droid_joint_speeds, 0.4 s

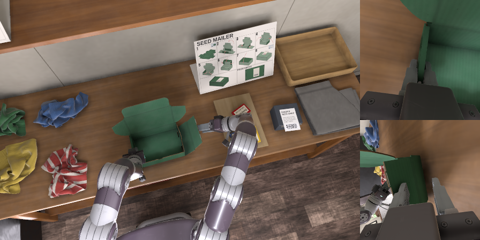R joints 35 72 -5 78 -124 -70 115, 523 -300 96, 25 77 -59, 1 -61 -80, 46. L joints -26 40 33 97 34 -29 -8, 507 35 47, 61 0 -79, 1 -100 1, 14. Torso joints 708. Base. Camera 95 -93 1390, 36 -9 -93, -24 -97 0

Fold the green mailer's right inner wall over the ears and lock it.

[-0.09, 0.08, 0.09, 0.03, 0.34, -0.18, -0.12, 0.25, 0.00, 0.01, -0.01, 0.00, 0.03, 0.01, -0.03, 0.91, 0.000, 0.000, 0.000, 0.000]
